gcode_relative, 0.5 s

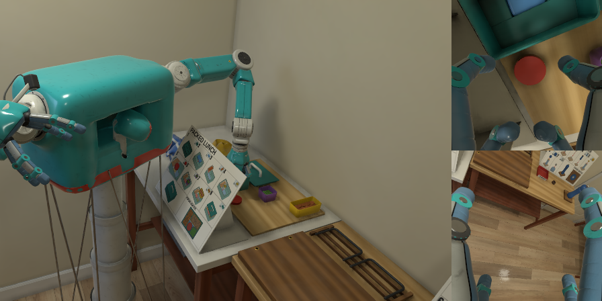R 317 -352 530, 57 52 -63, 65 -76 -5, 126, tips 0 -73 123, 72 0 123, 0 72 123, -72 0 123. L 253 408 115, -3 2 -100, 7 100 1, 56, tips 0 50 123, 50 0 123, 0 -19 91, -19 0 91. Base. Camera 891 -693 879, -48 75 -46, 82 57 9

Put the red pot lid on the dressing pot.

T1 G91 G1 X0.3 Y0.0 Z-0.1
T2 G91 G1 X17.5 Y-7.6 Z-20.7 A0.0 B-0.4 C14.1 S55.4
